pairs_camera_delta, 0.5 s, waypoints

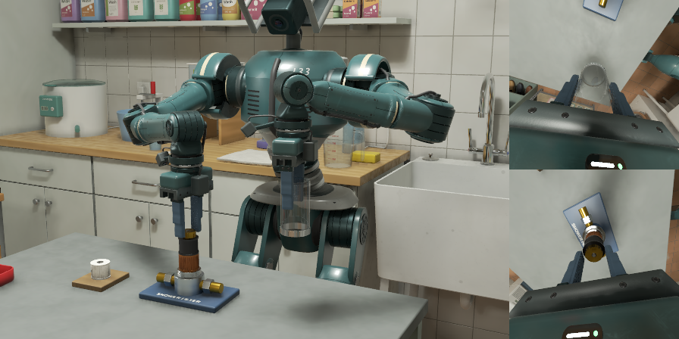R -135 120 1325, 0 98 20, 58 -17 80, 39. L 73 56 1239, 1 98 20, 34 -19 92, 56. Base. Camera 528, 0 -98 -20

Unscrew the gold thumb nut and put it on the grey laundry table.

R: rotation rx=+0.2 ry=+0.9 rz=+0.2 grip=-39 | L: position x=+0 y=+0 z=+0 grip=-10 | base forward=+0 left=+0 turn_left=+0.0
